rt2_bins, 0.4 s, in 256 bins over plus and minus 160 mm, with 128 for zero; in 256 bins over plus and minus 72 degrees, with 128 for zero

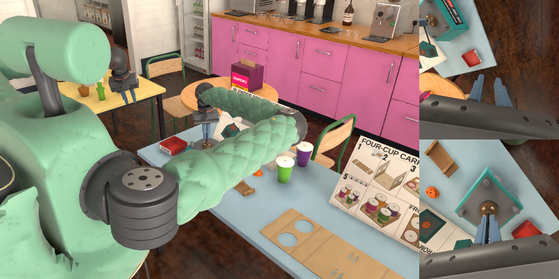R 781 216 180, 0 0 -100, -76 65 -1, 4. L 569 454 361, 28 12 -95, -72 68 -13, 24. Base. Camera -211 -656 946, 65 56 -51, 65 -76 -1

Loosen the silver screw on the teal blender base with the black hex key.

0 129 126 133 128 128 77 255 128 128 128 128 128 128 200 128 128 128
